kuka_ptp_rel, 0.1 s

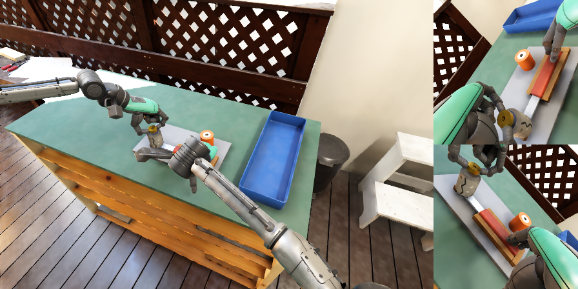R joints 69 4 -85 82 32 -64 55, 493 166 48, 1 1 -100, 87 49 1, 96, tips 15 -12 123, 21 106 124, 4 107 126, -13 107 122, -28 104 102. L joints 53 77 -59 100 79 -43 0, 519 361 80, -2 0 -100, -93 36 2, 12, tips 17 -28 106, 18 -65 107, 6 -44 63, -10 -41 57, -22 -41 51. Torso joints 240. Base. Camera 235 -81 541, 56 38 -74, 56 -83 -1

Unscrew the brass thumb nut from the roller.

L: PTP_REL {A1 -0.60, A2 -0.43, A3 0.30, A4 2.47, A5 -9.16, A6 -3.81, A7 15.06}
L: GRIP(0.0)
L: SET_little({little_x -0.4, little_y -1.2, little_z -0.5})
